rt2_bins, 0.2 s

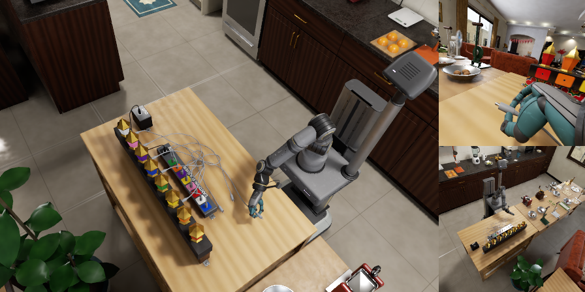R 486 96 60, 12 59 -80, 98 8 20, 3, tips 14 27 90, 15 48 91, 6 38 53. Base. Camera 1063 494 1444, -38 -47 -80, -82 57 5

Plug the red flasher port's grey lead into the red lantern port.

0 130 128 144 116 106 142 255 128 128 128 128 128 128 128 128 128 128 128 128
